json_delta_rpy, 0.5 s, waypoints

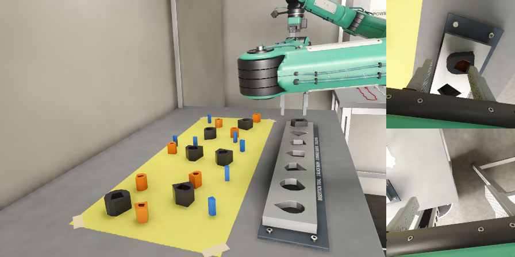R 480 -346 266, 0 0 -100, 0 -100 0, 110. L 432 -7 70, 0 0 -100, -98 -18 0, 60. Base. Camera 309 1012 326, 43 -86 -29, -90 -43 -5

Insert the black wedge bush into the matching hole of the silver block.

{"right": {"position": {"x": 0.3, "y": 0.4, "z": 0.0}}, "left": {"position": {"x": 66.5, "y": 4.9, "z": 1.2}, "rotation": {"roll": -0.4, "pitch": 0.1, "yaw": -50.6}}, "base": {"forward": -0.2, "left": -0.1, "turn_left": 0.0}}
